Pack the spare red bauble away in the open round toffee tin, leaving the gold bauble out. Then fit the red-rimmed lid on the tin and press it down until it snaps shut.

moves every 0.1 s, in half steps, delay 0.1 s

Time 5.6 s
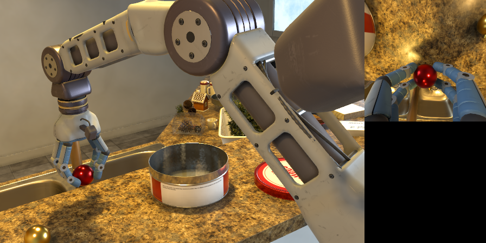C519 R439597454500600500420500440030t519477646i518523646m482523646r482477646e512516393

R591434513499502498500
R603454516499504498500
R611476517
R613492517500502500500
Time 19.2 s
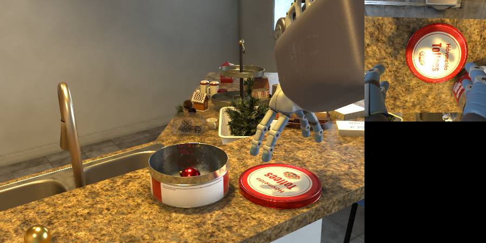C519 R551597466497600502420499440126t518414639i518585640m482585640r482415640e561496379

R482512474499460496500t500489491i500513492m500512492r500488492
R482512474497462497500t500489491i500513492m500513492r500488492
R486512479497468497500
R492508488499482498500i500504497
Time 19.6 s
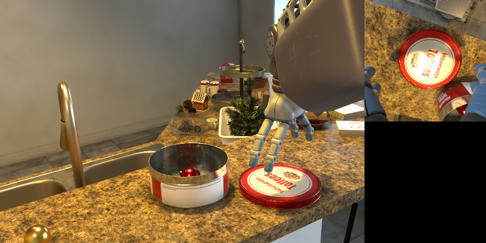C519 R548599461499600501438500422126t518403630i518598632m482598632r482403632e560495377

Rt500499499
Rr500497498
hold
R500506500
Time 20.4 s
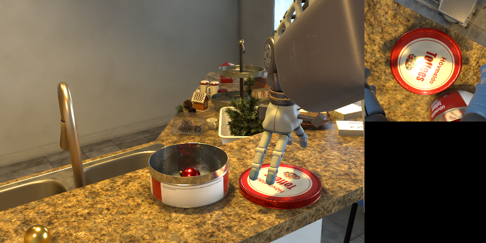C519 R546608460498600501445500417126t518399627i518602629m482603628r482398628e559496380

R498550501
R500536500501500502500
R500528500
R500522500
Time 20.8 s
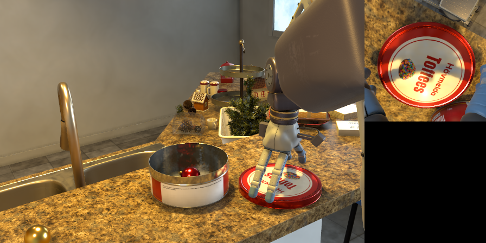C519 R546616461497600502445499417126t518399627i518602629m482603628r482398628e559497383

R500512500
hold
hold
Rt500502502i500497502m500497502r500503502
Rt500506505i500493504m500493504r500507504
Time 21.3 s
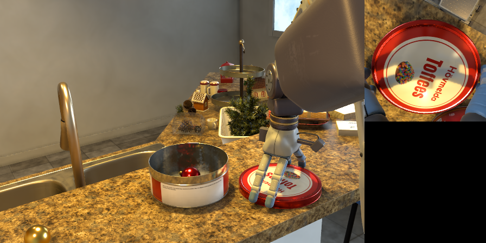C519 R546618461497600502445499417126t518399627i518602629m482603629r482398629e559498385

Rt500509508i500490506m500489506r500510506
Rt500504503i500499500m500498501r500501500
Rt500501500i500498502m500499501r500503502
Rm500500501
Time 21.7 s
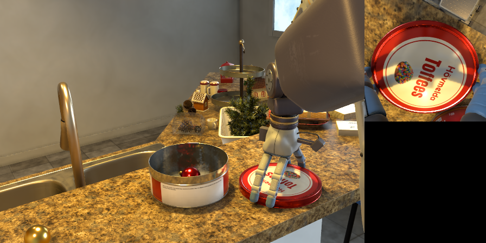C519 R546618461497600502445500417126t518402630i518599630m482599631r482402631e559498385

hold
Ri500495503m500497502r500502502
Ri500495504m500496503
hold
Ri500497502m500498501r500504503
Rt500505503i500492506m500494505r500509506
Rt500512508i500479513m500481512r500522513
Rt500521511i500465517m500466517r500536517
Rt500523512i500460518m500462517r500540517
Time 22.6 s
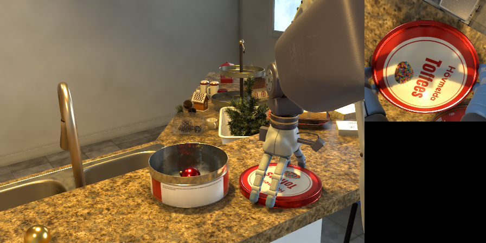C519 R546618461497600502445499417126t518403630i518598631m482598632r482402632e559498385

Rr500539517
hold
Ri500462517
Rt499523511m500464516
hold
R499504498
R499500498
R500496500
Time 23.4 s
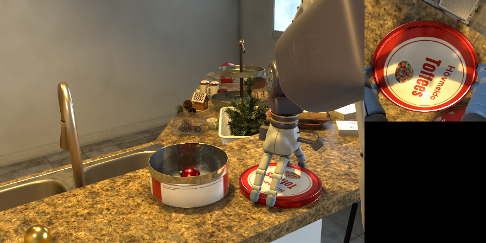C519 R546617460496600501445499417126t519405631i518597632m482596633r482404633e559498385

R500494500
R500494500t500518508i500464516m500466515r500534514
R502488499t500521509i500456513m500459511r500538509
R502472499t500521508i500455510m500459508r500538506
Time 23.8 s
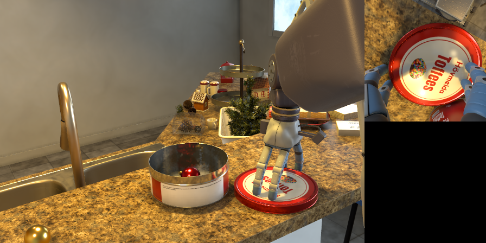C519 R546614460494600498445495417126t518425641i518581642m482578643r482427645e559498384

R500446500t500521508i500460508m500464507r500536506
R496422501505500496500t500490500i500515498m500519498r500483497
R494402502502500499500t500479496i500533494m500533494r500465493
R488410501501500502500t500476492i500535490m500535490r500463490
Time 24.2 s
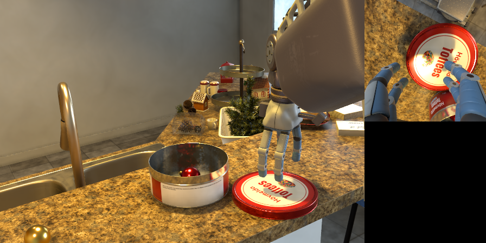C519 R546598461496600501444498417119t518430648i518565649m482565649r482435649e560495376

R490446501t500487494i500518492m500518492
hold
Rt500499499
Rt500499499
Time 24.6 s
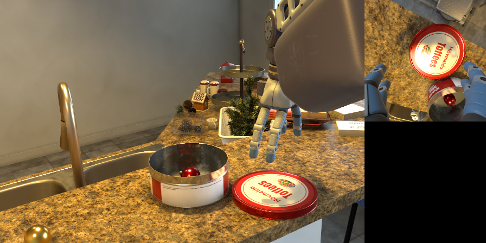C519 R544591461495600501444498417126t518418642i518582642m482582642r482418642e560494373

R500500500
hold
R499504496t500499500i500501499m500501499r500498499
R496512487499498498500t500496498i500505497m500505497r500495497
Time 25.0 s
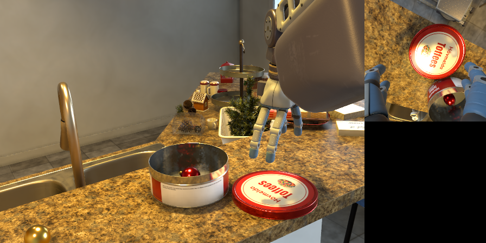C519 R544592460495600501445498417126t518417641i518583641m482583641r482418642e560494373

R492522473499496496500t500493495i500508494m500508494r500492494
R489532462500494494500t500490492i500511492m500511492r500489492
R490536459500494494500t500489491i500512492m500512492r500487492
R492530467499494496500t500489491i500513492m500513492r500487492
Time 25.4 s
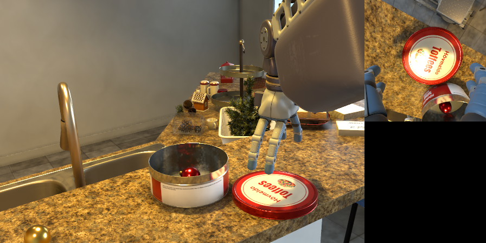C519 R543597455498600500447500415126t518408635i518591635m482591635r482409636e559494371

R496518480r500491494
R497508490499498498500
hold
hold
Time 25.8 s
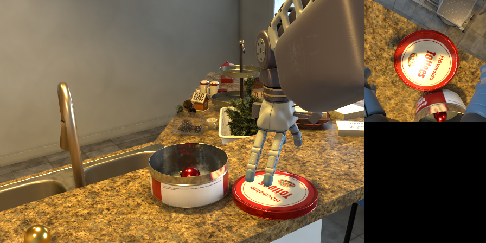C519 R542600451500600500449500414126t518399627i518603629m482602629r482398629e559493369

hold
R500520500501500502500
R498542501501500504500
R498560499502500506500
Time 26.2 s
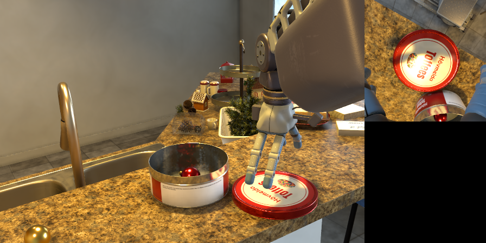C519 R542603451499600500449500414126t518399627i518603629m482602629r482397628e559493370

R498562499
R500554500502500501500
R500540500
R502528499
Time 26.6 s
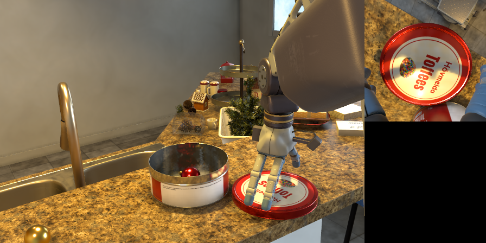C519 R541615451497600501449500414126t518399627i518603629m482602629r482397628e558495376

R500522500
R500514500
R500506500
hold
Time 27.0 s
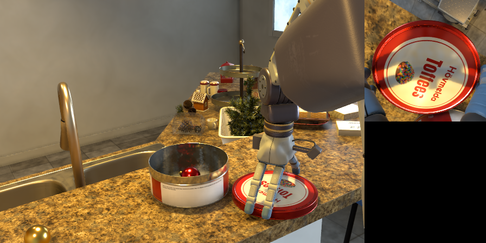C519 R541618451497600502449500414126t518399627i518603628m482602629r482397628e558496378

Rt500502501i500498501m500498501r500502501
Rt500505504i500494504m500494504r500506504
Rt500508507i500490506m500490506r500510506
Ri500498502m500494504r500501501
Rt500501500i500498502m500498502r500502502
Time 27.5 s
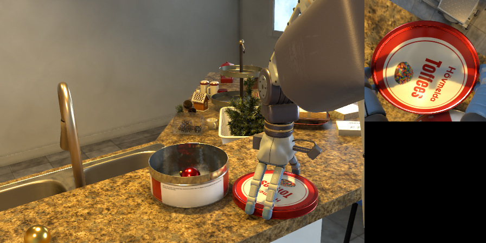C519 R541618451497600502449500414126t518402630i518599631m482599631r482402631e558496378

Ri500498502r500503502
Ri500496503r500504503
hold
Rm500497502r500503502
Ri500497502
hold
Rt500504502i500494504m500494504r500506504
Rt500511507i500483511m500483511r500518511
Rt500520511i500468516m500468516r500532516
Rt500524512i500461518m500461518r500539518
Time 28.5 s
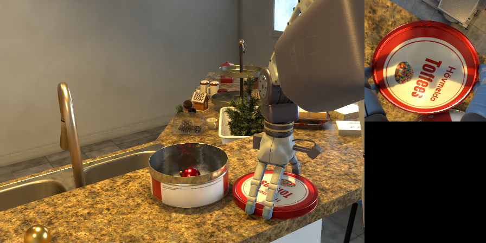C519 R541618451497600502449500414126t518403630i518598631m482598632r482403632e558496378

hold
hold
R500504500r500538517
hold
R500502500
hold
R500500500
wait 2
R500498500
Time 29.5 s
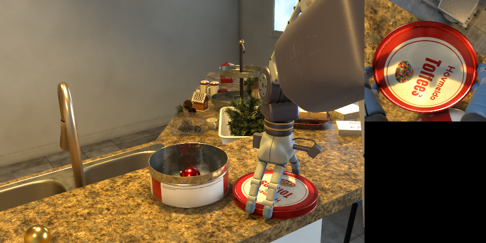C519 R541617451497600502449500414126t519404631i518597632m482596633r482404633e558495378

hold
R500498500
R500498500
R500496500
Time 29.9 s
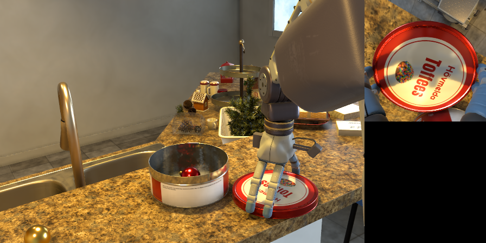C519 R542617451497600502449500414126t519404631i518597632m482596633r482404633e558495377

R500496500
Rt499523511
hold
hold
R500484500
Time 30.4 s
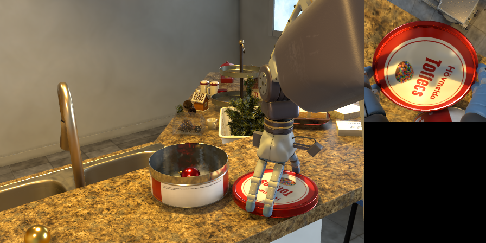C519 R542616451497600502449500414126t519404631i518597632m482596633r482404633e558495377

R500466500
R500448500501502502500
R498434501499502502500
R498414501
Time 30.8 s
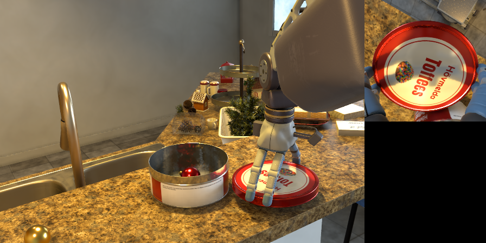C519 R541607451496600501448499414126t519404631i518597632m482596633r482404633e559494371

R495402504499502502500
R479412508497504503500i501462517m501464516r501536516
R456436515
R426470524497502503500
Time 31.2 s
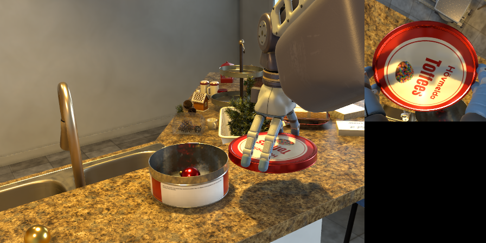C519 R537589452495600500447497415126t519404631i518597632m482596633r482404633e559493366

R402494529
R391508534497502503500
R393508533499504502500
R408510529499502504500t498524512i501462517m501464516r501536516
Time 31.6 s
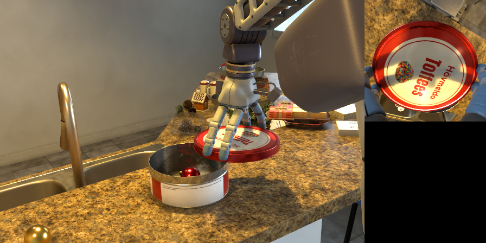C519 R519589458494600499446495416126t519404631i518597632m482596633r482404633e554494374

R421512523
R433512522
R437514520
R449516517
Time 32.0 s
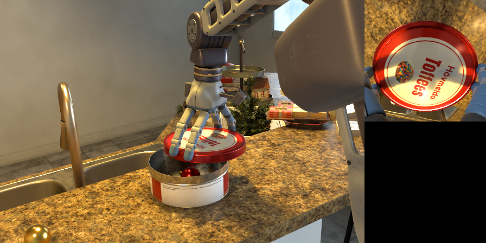C519 R503591463493600498445495416126t518404631i518597632m482596633r482404633e547498382

R460516512
R479510506
R492502502
hold
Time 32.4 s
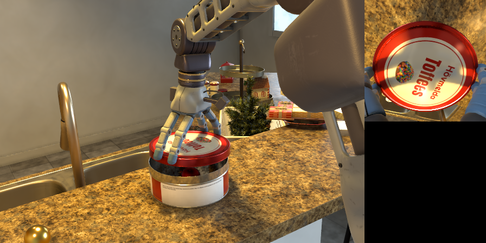C519 R496594465493600498445495416126t518404631i518597632m482596633r482404633e543501387

hold
R501508498501502502500
R503516497
R503520497499500502500
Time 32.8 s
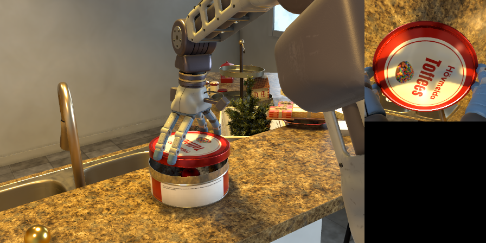C519 R496595465492600499445494417126t518404631i518597632m482596633r482404633e543501387

R501516498
R499510496
R496506495
R496504495
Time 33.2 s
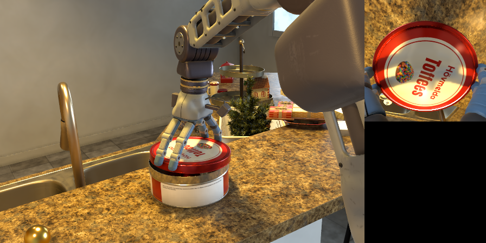C519 R496598464491600498445493417126t518404631i518597632m482596633r482404633e543501387

R496502495
R496504495
R496506495501500498500
R499508496503500497500
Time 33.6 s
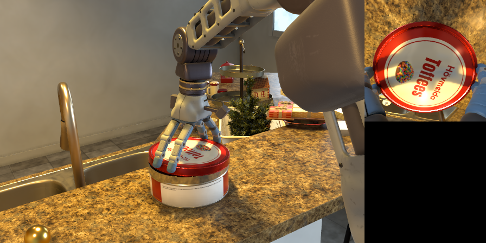C519 R495598463491600499445494417126t518404631i518596633m482596633r482404633e543501387

R499508496
R499510498503500497500
R497520497t501524511i500466509m500464509r500538511
R498520499503500497500i500470509m500473507r500530508
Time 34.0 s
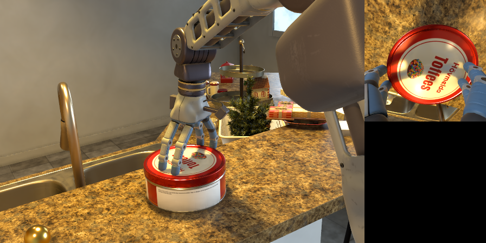C519 R495598463492600500445496417126t517421641i518580642m482575644r482422643e543500386

Rt501511506i500478507m500482505r500522506
Rt500505503i500488504m500493502r500512504
Rt500500501i500497502m500502500r500503502
R497522497t500499500i500498501m500504499r500502501
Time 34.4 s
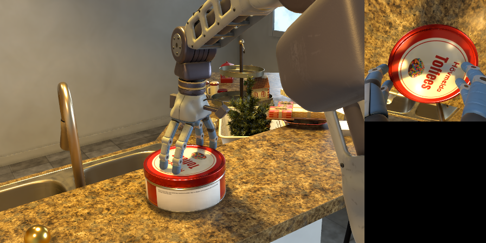C519 R495598463492600500445496417126t518422643i518577643m482571645r482423644e543500386

R497514497i500498501
R497506497t500511506i500487507m500492505r500513506
R499494498t500510505i500487506m500492504r500511505
R499484498t500508504i500490505m500494503r500509504
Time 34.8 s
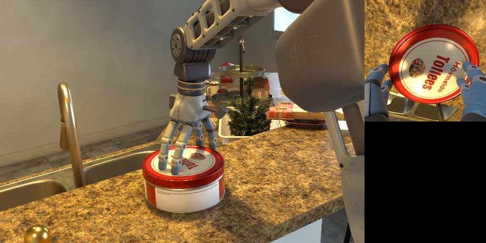C519 R495597463492600500445496417126t518425646i518577645m482572647r482426646e543500386

R499480498t500504502i500493503m500498501r500505502
R500482500i500498501
R500488500t500496498i500505498m500507498r500494498
Rt500492496i500509496m500509496r500490496
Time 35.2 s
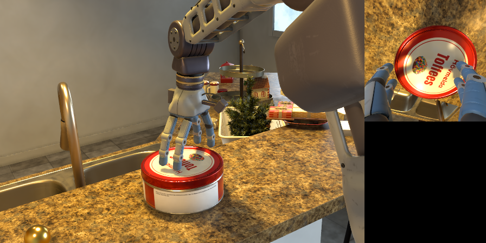C519 R495594463493600502445498416125t518429648i518570648m482570648r482431648e543500384

Rt500490494i500512494m500512494r500488494
Rt500492495m500509495r500491495
hold
Rt500498499
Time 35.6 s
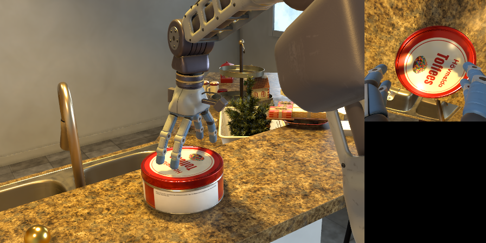C519 R495594463493600502445498416126t518418641i518582642m482582642r482418642e543500384

hold
hold
R493498490498500494500t500506504i500498502m500498502r500501501
R486498479497500490500t500509505i500494503m500494503r500505503
R483502478497500490500t500512505i500491505m500491505r500508505
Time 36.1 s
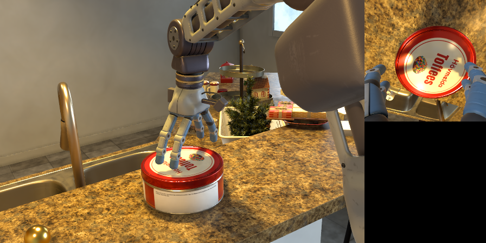C519 R494593461496600501445499417126t518420643i518582642m482582642r482418642e542500384

R486506481498500492500i500494503m500494503r500511504
R490510488i500496502m500496502r500507503
R496514495t500501500i500496501m500496501r500503501
R500518500t500496500i500496501m500496501r500502501
